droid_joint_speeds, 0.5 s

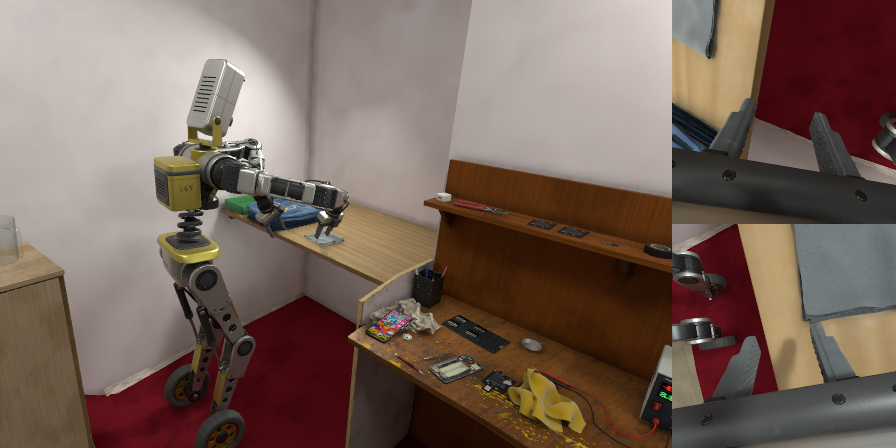R joints 79 48 -95 89 106 -62 -60, 475 -171 898, -3 43 -90, 100 6 0, 50. L joints 95 3 -119 117 58 -78 39, 349 -10 886, 44 4 -90, -89 -9 -44, 55. Torso joints 442. Base. Camera -547 -1417 1492, 63 71 -32, 76 -64 6

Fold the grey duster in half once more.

[0.06, -0.72, -0.09, -0.71, -0.22, -0.17, 0.26, 0.76, -0.20, -0.43, -0.20, -0.26, -0.43, -0.37, 0.33, 0.50, 0.007, 0.000, 0.000, 0.000]
